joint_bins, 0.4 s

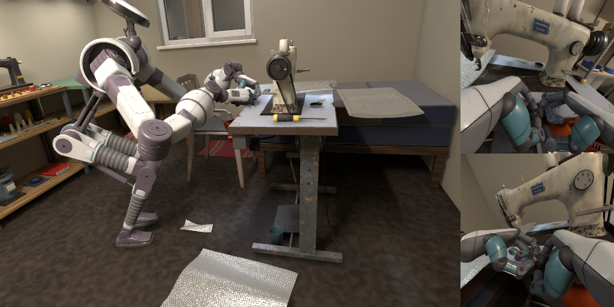R joints 77 53 -53 130 15 -53 108, 724 -63 760, 34 70 -63, 94 -30 17, 4, tips 24 41 133, 26 76 136, 8 55 93. L joints 78 26 -34 110 63 -70 48, 737 -60 774, -26 -67 -70, -95 32 4, 7, tips 24 -39 133, 26 -77 135, 9 -55 79. Torso joints 215. Base. Camera 522 -1602 1132, 6 92 -39, 99 -10 -8

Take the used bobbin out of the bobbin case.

128 128 128 128 129 128 128 8 128 128 128 129 127 128 128 128 128 128 128 128 128 128 128 128 0 128 128 128 128 128 128 128 128 128 128 128 128 128
